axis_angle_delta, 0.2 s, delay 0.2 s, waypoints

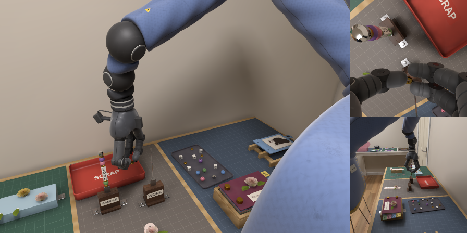R 565 168 153, 0 0 -100, 74 -67 0, 1, tips 0 -13 158, 15 8 159, -15 13 160. Camera -28 330 609, 78 -42 -46, -48 -88 -1

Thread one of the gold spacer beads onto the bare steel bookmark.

position: -0.1 -0.3 6.9; rotation: -0.03 0.01 -1.00 4.6; gripper: 0.1; thumb: 0.0 0.3 -0.1; index: 0.0 0.0 0.0; middle: 0.0 -0.4 -0.2
